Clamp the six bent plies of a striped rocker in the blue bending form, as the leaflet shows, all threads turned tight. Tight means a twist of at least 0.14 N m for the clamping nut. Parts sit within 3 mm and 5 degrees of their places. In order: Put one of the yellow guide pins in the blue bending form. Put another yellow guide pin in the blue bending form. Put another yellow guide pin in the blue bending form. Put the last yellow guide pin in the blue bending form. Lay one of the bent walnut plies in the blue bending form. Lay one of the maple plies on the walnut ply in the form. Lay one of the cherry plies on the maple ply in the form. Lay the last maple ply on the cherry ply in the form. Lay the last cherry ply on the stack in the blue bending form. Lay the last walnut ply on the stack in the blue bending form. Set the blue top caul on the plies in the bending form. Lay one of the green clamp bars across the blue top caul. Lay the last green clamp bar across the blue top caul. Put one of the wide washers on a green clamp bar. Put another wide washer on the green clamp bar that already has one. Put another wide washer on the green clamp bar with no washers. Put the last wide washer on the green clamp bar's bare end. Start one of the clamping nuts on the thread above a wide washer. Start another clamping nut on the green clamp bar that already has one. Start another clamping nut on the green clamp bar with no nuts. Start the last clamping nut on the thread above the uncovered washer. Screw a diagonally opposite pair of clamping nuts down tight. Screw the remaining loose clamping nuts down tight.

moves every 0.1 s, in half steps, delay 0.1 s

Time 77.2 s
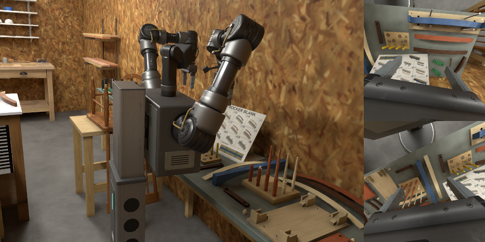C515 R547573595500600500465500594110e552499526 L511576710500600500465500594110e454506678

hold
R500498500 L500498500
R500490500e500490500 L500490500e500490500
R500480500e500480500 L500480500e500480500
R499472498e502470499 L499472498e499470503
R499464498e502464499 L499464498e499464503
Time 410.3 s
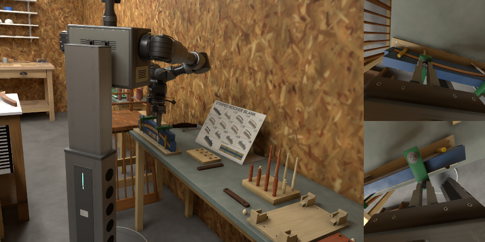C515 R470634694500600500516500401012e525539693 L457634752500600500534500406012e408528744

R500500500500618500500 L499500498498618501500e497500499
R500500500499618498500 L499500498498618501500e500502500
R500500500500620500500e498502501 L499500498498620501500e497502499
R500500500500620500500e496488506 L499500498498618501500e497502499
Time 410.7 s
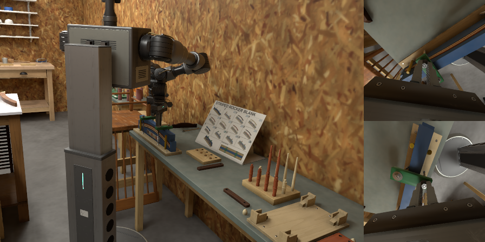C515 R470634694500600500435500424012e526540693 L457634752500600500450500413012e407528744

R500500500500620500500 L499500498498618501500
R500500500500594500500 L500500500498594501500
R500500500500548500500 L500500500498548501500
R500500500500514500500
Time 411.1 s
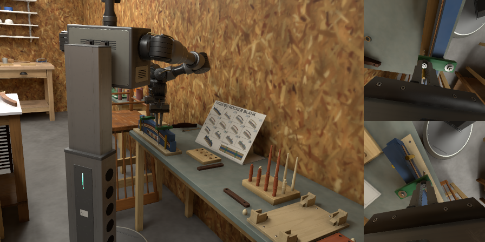C515 R470634694500600500402500478012e526540693 L457634752500600500409500460012e409526743

hold
L500500500500500500500
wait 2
R500500500500500500510 L500500500500500500510
R500500500500500500508 L500500500500500500508
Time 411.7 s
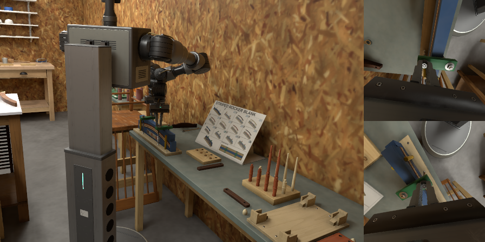C515 R470634694500600500402500479012e526540693 L457634752499600500408499460012e409526743

hold
hold
R500500500500492500500 L498500501500492500500
R500500500500450500500e496488506 L498500501500452500500
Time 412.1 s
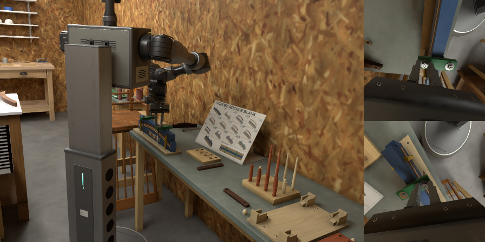C515 R470634694500600500403500477020e526540693 L457634752499600500409499458020e409526743

R498498501500408500500 L500500500500408500500
R497498499500384500500 L500500500500384500500
R500500500500380500500 L499500498500380500500
R502500499500382500500e496484506 L500500500502382499500
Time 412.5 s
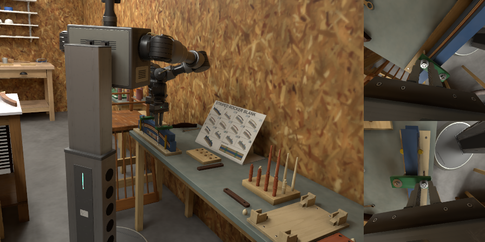C515 R470634694500600500445500417020e525537694 L457634752500600499462499408020e405532745

R502500499500380500500 L499500498503380501500
R499500498500380500500 L500500500501380502500
R500500500500380500500 L500500500500380500500
R498498501500380500500e490484508 L500500500500380500500
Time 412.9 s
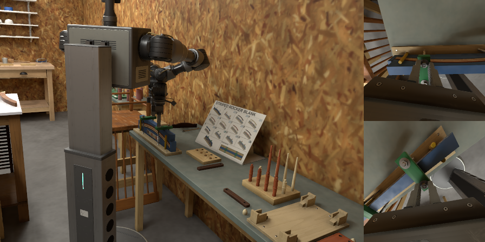C515 R470634694500600500528500404020e524535695 L457634752499600500547500412020e403538745

R498500501500380500500 L500500500500380500500
R500500500500380500500 L499500498502380499500e496518500
R500500500500380500500 L499500498503380501500
R502500499500382500500e490482508 L500498500500382500500e498504501
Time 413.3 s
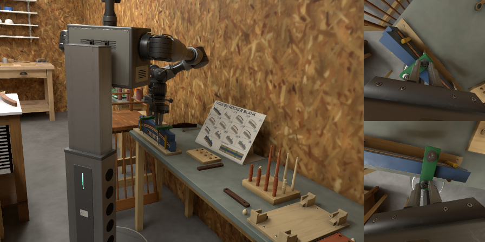C515 R470634694500600499592500460020e522532697 L457634752500600500598500479020e402543744

R499500498500380500500 L500500500500380500500e503496501
R500500500500380500500 L500500500500382500500e503494501
R500498500501380502500 L499500498500380500500e502502499
R500498500500380500500e505502496 L500498500500378500500e498502501
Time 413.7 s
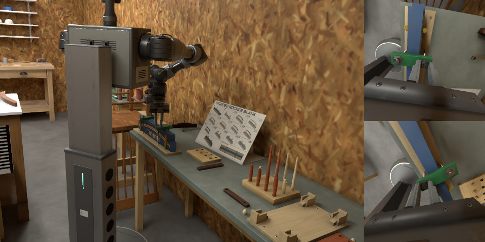C515 R470634694500600500590500544020e520528698 L457634752500600500579500561020e402542744

R499500498500380500500 L500500500501380502500e499498498
R500502500500380500500 L500500500501380502500e504500499
R500500500500380500500 L502500499500380500500e500500500
R498500501500382500500e504504499 L500500500502380499500e498498501
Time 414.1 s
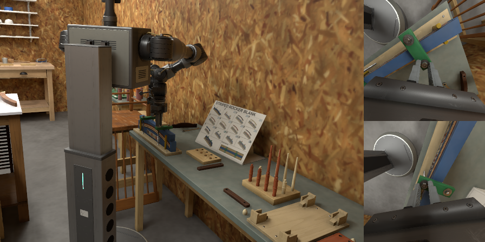C515 R470634694500600500524500597020e519528699 L457634752500600500504500600020e402542744

R500498500500380500500e511514491 L498500501500380500500e498502501
R502500499500378500500 L500500500500378500500e500502500
R502500499500388500500 L501500497500388500500
R500500500500430500500 L499498498500430500500
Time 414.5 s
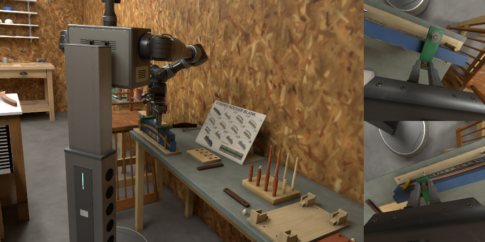C515 R471634694500600500443500582020e520529698 L457634752500600500427500569020e401543744

L497500499500472500500
R498500501500496500500
L500500500
hold
